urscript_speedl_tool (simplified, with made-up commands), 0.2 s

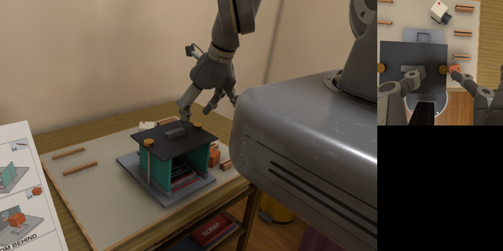R 47 292 661, -19 94 30, 76 -5 65, 54, tips 0 -44 176, 30 123 158, 0 33 177, -30 124 158. Base. Camera 504, 3 45 89, 100 -7 0

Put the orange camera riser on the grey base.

speedl(in_tool([-0.022, 0.078, -0.001, 0.05, 0.19, -0.13]), a=5)
rq_move(158)
set_thumb([0.000, 0.007, -0.001])
set_index([0.000, -0.005, -0.001])
set_middle([0.000, 0.000, 0.000])
set_ring([0.000, 0.000, 0.000])
set_base([0.000, 0.000, 0.00])
